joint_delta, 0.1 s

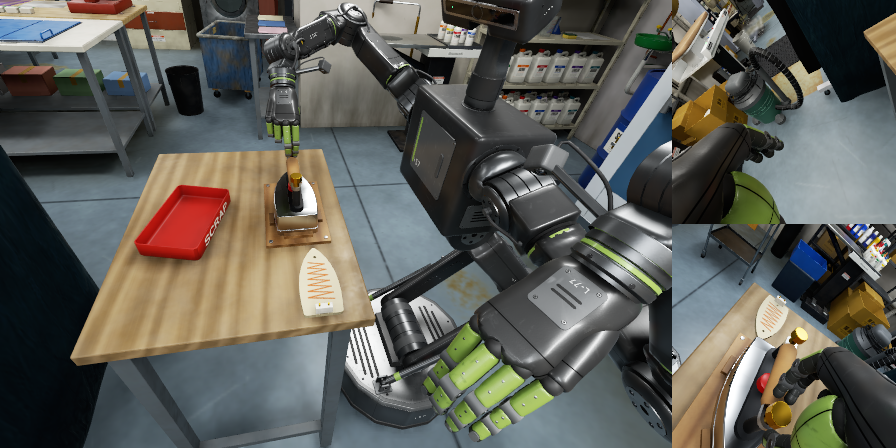R joints 135 53 -126 111 -39 56 133, 395 -151 1011, 0 0 -100, 8 100 0, 32, tips 15 23 124, 23 70 125, 7 71 125, -10 40 66, -22 39 60. L joints -25 77 84 120 87 -115 27, 270 480 1099, 1 0 -100, -97 -26 -1, 96, tips 15 12 123, 21 -106 124, 4 -106 125, -13 -107 122, -28 -104 102. Torso joints 337. Base. Camera 462 596 1406, -20 -73 -65, -98 20 6

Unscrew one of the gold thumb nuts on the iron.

R500500500500500501499491t500505500i500496500m500496500r500501499l501500499 B500500500
